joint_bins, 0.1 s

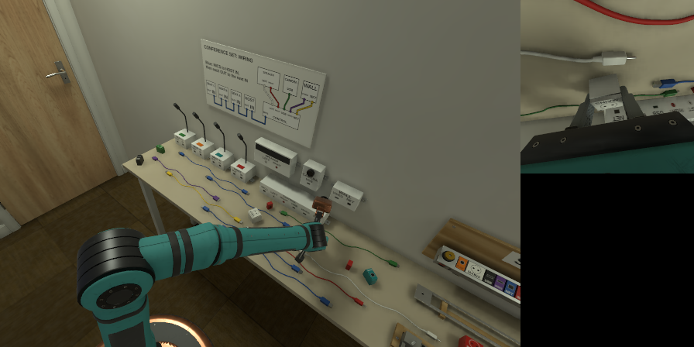R joints 14 5 113 35 39 -63, 763 -95 28, 52 24 -82, -42 91 0, 45. Base. Camera 180 -367 880, 53 54 -65, 74 -67 5

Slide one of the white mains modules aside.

128 128 128 128 128 128 138 128 128 128
